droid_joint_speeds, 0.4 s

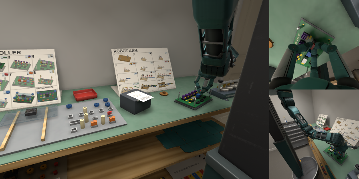R joints 66 36 63 44 -88 105, 372 -433 53, 9 2 -100, -97 -21 -10, 1, tips 0 -13 152, 6 3 150, -6 4 150. Torso joints 740. Base. Camera -167 290 365, 83 -43 -36, -45 -89 3

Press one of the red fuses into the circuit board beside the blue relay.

[0.00, 0.00, -0.02, 0.00, 0.02, -0.01, 0.94, 0.000, 0.003, -0.001, 0.000, 0.000, -0.002, 0.000, 0.000, 0.000, 0.000, 0.000, 0.000, 0.000]
